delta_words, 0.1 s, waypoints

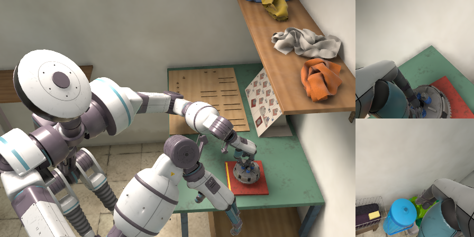R 83 893 507, 0 100 0, 75 0 -66, 119, tips 21 -14 152, 30 130 154, 6 130 155. L 263 1224 953, 0 100 0, -100 0 -5, 0, tips 21 -46 153, 26 -70 155, 9 -55 81. Base. Camera 1351, -3 69 72, 100 4 0

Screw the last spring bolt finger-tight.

R right 0 tipaway 0t500500500 L down 1 cw 7 open 1t505472488i504527488m500500500 B500500501
